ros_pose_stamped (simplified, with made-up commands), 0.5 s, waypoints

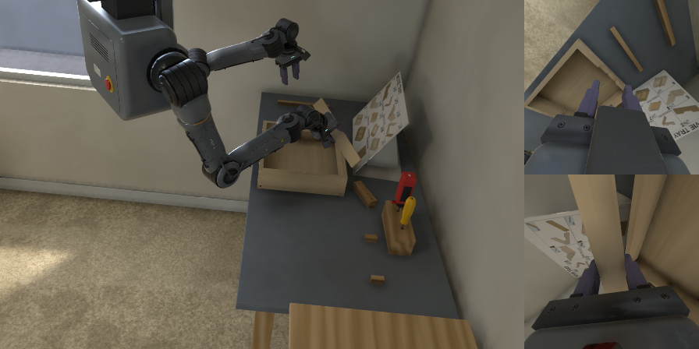R 683 -227 177, 81 0 -59, -56 30 -77, 44. L 661 53 279, 22 0 -98, 98 0 22, 43. Base. Camera -529 -1327 1192, 49 62 -61, 82 -57 8
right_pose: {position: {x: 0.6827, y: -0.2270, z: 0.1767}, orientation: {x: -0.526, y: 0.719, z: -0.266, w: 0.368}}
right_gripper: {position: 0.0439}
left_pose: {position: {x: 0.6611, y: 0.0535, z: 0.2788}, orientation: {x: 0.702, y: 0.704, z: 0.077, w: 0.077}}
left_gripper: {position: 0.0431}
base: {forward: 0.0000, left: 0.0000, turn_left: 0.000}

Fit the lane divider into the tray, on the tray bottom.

right_pose: {position: {x: 0.6807, y: -0.0964, z: 0.2116}, orientation: {x: -0.487, y: 0.537, z: -0.461, w: 0.513}}
right_gripper: {position: 0.0339}
left_pose: {position: {x: 0.6609, y: 0.0539, z: 0.2785}, orientation: {x: 0.702, y: 0.704, z: 0.077, w: 0.077}}
base: {forward: 0.0000, left: 0.0002, turn_left: 0.000}
